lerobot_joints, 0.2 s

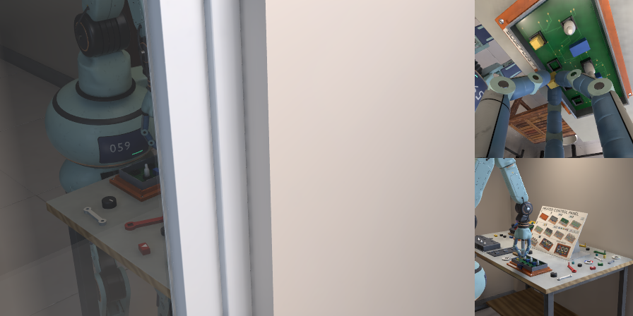R joints -5 10 139 -2 25 55, 272 26 76, -7 -1 -100, 67 -74 -4, 9, tips 0 -13 146, 9 5 146, -11 7 147. Torso joints 251. Base. Camera 1956 -633 905, -80 41 -44, 47 88 -4
{"j1.pos": -5.2, "j2.pos": 10.4, "j3.pos": 139.2, "j4.pos": -2.4, "j5.pos": 25.4, "j6.pos": 55.3, "grip.pos": 6, "thumb_x.pos": 0.0, "thumb_y.pos": -13.4, "thumb_z.pos": 146.1, "index_x.pos": 9.0, "index_y.pos": 5.2, "index_z.pos": 145.8, "middle_x.pos": -11.0, "middle_y.pos": 7.4, "middle_z.pos": 146.6, "t1.pos": 250.6, "forward.pos": 0.0, "left.pos": 0.0, "turn_left.pos": 0.0}

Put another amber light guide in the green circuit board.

{"j1.pos": -5.4, "j2.pos": 12.9, "j3.pos": 139.6, "j4.pos": -3.4, "j5.pos": 22.4, "j6.pos": 56.3, "grip.pos": 0, "thumb_x.pos": 0.0, "thumb_y.pos": -7.7, "thumb_z.pos": 143.4, "index_x.pos": 5.0, "index_y.pos": 4.2, "index_z.pos": 143.8, "middle_x.pos": -5.0, "middle_y.pos": 1.4, "middle_z.pos": 142.6, "t1.pos": 250.6, "forward.pos": 0.0, "left.pos": 0.0, "turn_left.pos": 0.0}
